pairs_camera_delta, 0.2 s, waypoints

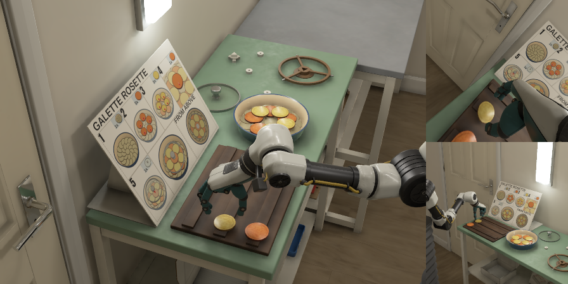R 26 155 1355, 1 78 63, -98 -11 15, 59, tips 15 10 125, 24 83 125, 7 84 125, -10 40 66, -21 39 59. Base. Camera 1033, 0 -78 -63

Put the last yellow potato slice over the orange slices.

position x=-2 y=+8 z=+1 rotation rx=-0.4 ry=-0.4 rz=+0.2 grip=-1 thumb thumb_x=+0 thumb_y=+0 thumb_z=+0 index index_x=+0 index_y=+0 index_z=+0 middle middle_x=+0 middle_y=+0 middle_z=+0 ring ring_x=+0 ring_y=+0 ring_z=+0 little little_x=+0 little_y=+0 little_z=+0 | base forward=+0 left=+0 turn_left=+0.0
